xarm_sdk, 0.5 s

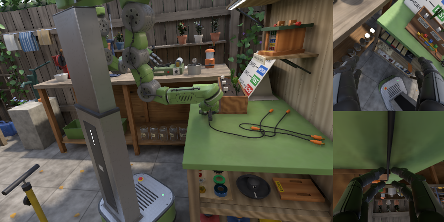R 351 -372 29, 61 47 -64, -61 79 0, 12, tips 19 -14 146, 18 14 147, -18 14 146, -18 -15 146. L 550 222 228, 37 -47 -80, -39 -86 32, 126, tips 18 74 147, 18 -74 147, -18 -74 147, -18 74 147. Base. Camera -488 -891 451, 65 66 -38, 68 -72 -9
right.set_servo_cartesian([350.5, -371.7, 29.1, 179.9, 50.0, -142.7])
right.set_gripper_position(82)
right.move_thumb(18.9, -14.4, 146.1)
right.move_index(18.4, 13.8, 146.6)
right.move_middle(-18.4, 14.2, 146.5)
right.move_ring(-18.4, -15.0, 146.2)
left.set_servo_cartesian([550.2, 222.3, 228.2, 158.2, -30.0, -12.8])
left.set_gripper_position(850)
left.move_thumb(18.4, 74.0, 146.6)
left.move_index(18.4, -74.1, 146.5)
left.move_middle(-18.4, -74.1, 146.5)
left.move_ring(-18.4, 74.1, 146.5)
base.move(0.0, 0.0, 0.0)

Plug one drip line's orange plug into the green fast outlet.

right.set_servo_cartesian([350.6, -371.3, 29.5, 179.9, 50.0, -142.7])
right.set_gripper_position(0)
right.move_thumb(18.9, -6.9, 146.1)
right.move_index(18.4, 4.5, 146.8)
right.move_middle(-18.4, 4.9, 146.5)
right.move_ring(-18.4, -7.6, 146.3)
left.set_servo_cartesian([550.3, 222.1, 228.2, 158.2, -30.0, -12.8])
